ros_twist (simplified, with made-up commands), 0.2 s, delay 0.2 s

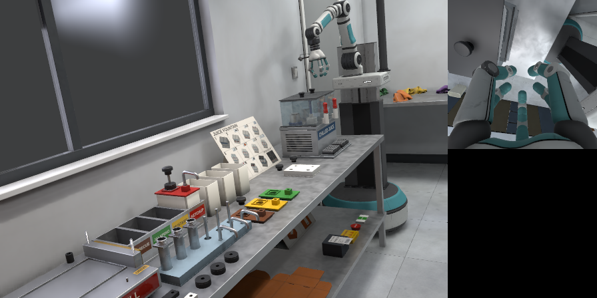R 527 -51 429, -1 9 -100, -80 60 6, 43, tips 0 -30 147, 28 -9 147, 17 24 147, -17 24 147, -29 -9 147. Base. Camera 3010 921 616, -80 -57 -21, -55 82 -14

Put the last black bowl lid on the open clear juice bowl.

twist: {linear: {x: 0.002, y: 0.000, z: -0.001}, angular: {x: 0.00, y: 0.00, z: 0.00}}
gripper: {position: 0.043}
thumb: {thumb_x: 0.000, thumb_y: 0.000, thumb_z: 0.000}
index: {index_x: 0.000, index_y: 0.000, index_z: 0.000}
middle: {middle_x: 0.000, middle_y: 0.000, middle_z: 0.000}
ring: {ring_x: 0.000, ring_y: 0.000, ring_z: 0.000}
little: {little_x: 0.000, little_y: 0.000, little_z: 0.000}
cmd_vel: {linear: {x: 0.000, y: 0.000}, angular: {z: 0.00}}
